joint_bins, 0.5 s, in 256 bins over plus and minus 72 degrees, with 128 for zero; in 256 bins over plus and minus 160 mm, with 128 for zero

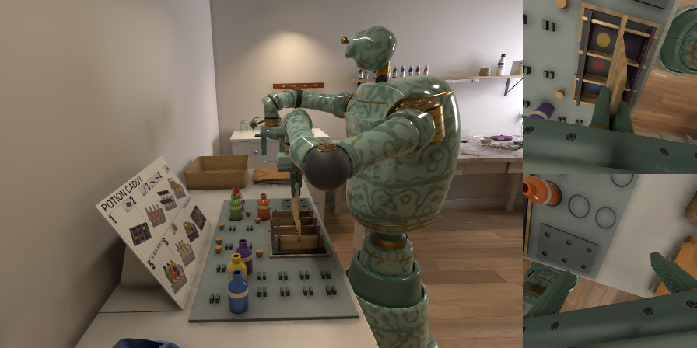R joints 107 53 -95 122 130 -108 69, 413 -214 205, 0 0 -100, 57 -82 0, 110. L joints 85 36 -77 129 128 -125 44, 360 118 168, 0 0 -100, -100 0 0, 4. Torso joints 306. Base. Camera 470 970 496, -1 -95 -30, -100 1 -3

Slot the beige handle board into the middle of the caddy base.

128 128 128 128 128 128 128 255 123 128 129 128 124 126 128 0 128 128 128 128
